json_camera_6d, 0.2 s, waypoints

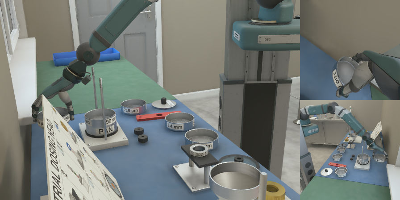R -310 58 1086, -3 95 32, -98 4 -18, 96, tips 15 -5 124, 22 108 121, 4 107 125. Base. Camera 494, -4 -94 -33
{"arm": {"position": [-0.310, 0.058, 1.086], "rotation": [0.186, 0.321, -0.929, -0.982, 0.036, -0.184], "gripper": 0.096, "thumb": [0.015, -0.005, 0.124], "index": [0.022, 0.108, 0.121], "middle": [0.004, 0.107, 0.125]}, "base": [0.000, 0.000, 0.000]}

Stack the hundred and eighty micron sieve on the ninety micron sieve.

{"arm": {"position": [-0.291, 0.017, 1.076], "rotation": [0.187, 0.320, -0.929, -0.982, 0.040, -0.184], "gripper": 0.083, "thumb": [0.016, 0.028, 0.125], "index": [0.021, 0.088, 0.126], "middle": [0.004, 0.090, 0.126]}, "base": [0.000, 0.000, 0.000]}
